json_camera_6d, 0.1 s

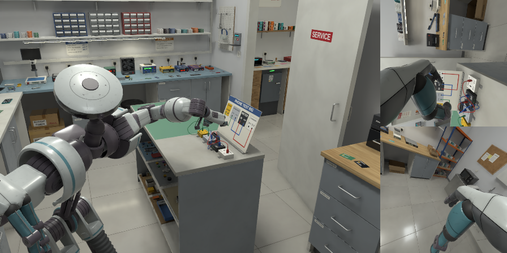R -343 222 575, 0 93 38, 92 15 -36, 119, tips 21 -14 152, 30 130 154, 6 130 155. L 145 -8 1742, -3 31 95, -100 0 -3, 39, tips 22 -17 145, 22 -99 146, 8 -54 93. Base. Camera 1825, 0 -93 -38
{"right": {"position": [-0.343, 0.222, 0.575], "rotation": [0.393, -0.349, 0.851, 0.920, 0.148, -0.364], "gripper": 0.119, "thumb": [0.021, -0.014, 0.152], "index": [0.030, 0.130, 0.154], "middle": [0.006, 0.130, 0.155]}, "left": {"position": [0.145, -0.008, 1.742], "rotation": [0.007, 0.951, -0.309, -0.999, -0.004, -0.034], "gripper": 0.039, "thumb": [0.022, -0.017, 0.145], "index": [0.022, -0.099, 0.146], "middle": [0.008, -0.054, 0.093]}, "base": [0.000, 0.000, 0.000]}

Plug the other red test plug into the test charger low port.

{"done": true}
